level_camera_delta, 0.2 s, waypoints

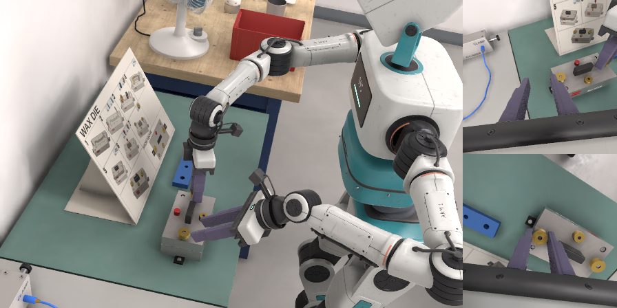R 45 1071 1140, 0 100 0, 18 0 -98, 29. L 59 976 925, -71 64 28, 38 1 93, 40. Base. Camera 1150, 8 63 77, 99 -13 0

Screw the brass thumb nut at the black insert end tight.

R500500500500553500471 L500501500 B499500500
